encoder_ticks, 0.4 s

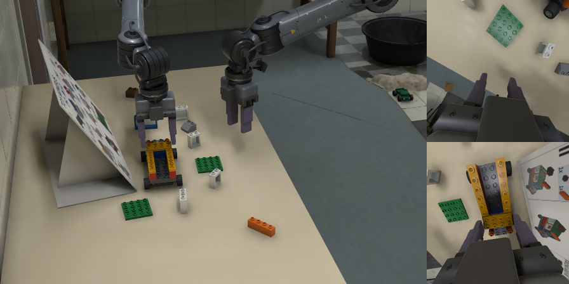R joints 0 5 -39 87 -34 -82 31, 306 -12 79, 0 0 -100, 66 -75 0, 64. L joints -29 26 -42 114 13 -75 16, 142 128 87, 0 0 -100, -35 -94 0, 45. Torso joints 697. Base. Camera 1465 940 925, -72 -49 -50, -55 84 -3
2050,2107,1606,3033,1657,1114,2406,64,1714,2339,1567,3344,2191,1190,2225,45,697,0,0,2048

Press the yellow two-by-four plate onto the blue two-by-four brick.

2051,2108,1605,3032,1658,1115,2406,38,1714,2339,1567,3344,2191,1190,2225,45,697,0,0,2048
